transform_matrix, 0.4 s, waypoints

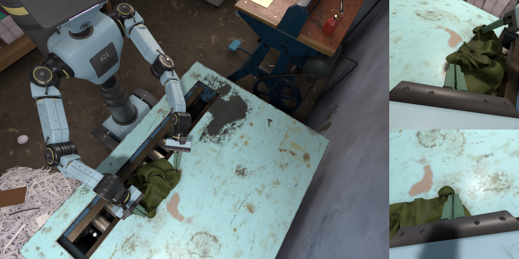R 668 -412 895, 62 -2 -79, -3 -100 1, 2. L 655 -179 888, 42 -74 -52, -87 -49 0, 2. Camera 814 -338 1803, -20 35 -91, 81 58 5
right matrix: 0.786 -0.026 0.618 0.668 -0.016 -1.000 -0.022 -0.412 0.618 0.008 -0.786 0.895; gripper: 0.002
left matrix: 0.252 -0.870 0.424 0.655 -0.450 -0.493 -0.744 -0.179 0.857 -0.003 -0.516 0.888; gripper: 0.002

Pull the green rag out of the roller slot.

right matrix: 0.712 -0.023 0.702 0.631 -0.012 -1.000 -0.021 -0.387 0.703 0.007 -0.712 1.009; gripper: 0.004
left matrix: 0.277 -0.825 0.492 0.627 -0.407 -0.565 -0.718 -0.122 0.871 -0.001 -0.492 1.015; gripper: 0.004
